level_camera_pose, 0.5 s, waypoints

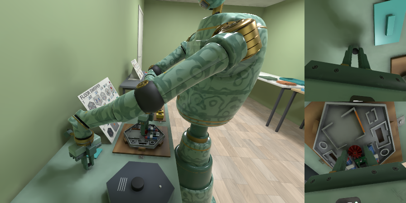R -15 457 669, -1 100 1, 30 0 95, 46. L -240 488 443, 1 100 -1, 54 0 84, 17. Base. Camera 512, 2 38 92, 100 -6 0
R496614417499600501530500595046 L440622361501600499554500584017 B500500500

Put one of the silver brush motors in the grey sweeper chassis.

R496610418499600501530500595041 L440621361501600500554500584000
